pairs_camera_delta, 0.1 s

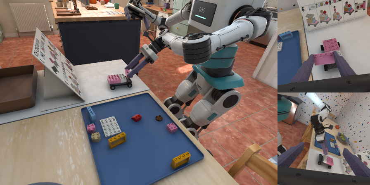R -2 -426 968, 15 80 -58, -85 -20 -49, 128. L -54 -112 849, -74 64 21, -27 -56 78, 63. Camera 1233, 5 -82 -57

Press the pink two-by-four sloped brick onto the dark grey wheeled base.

R: position x=+0 y=+0 z=+0 rotation rx=-0.1 ry=+0.0 rz=+0.0 | L: position x=-2 y=-8 z=+38 rotation rx=+0.2 ry=-2.5 rz=-1.7 grip=-10
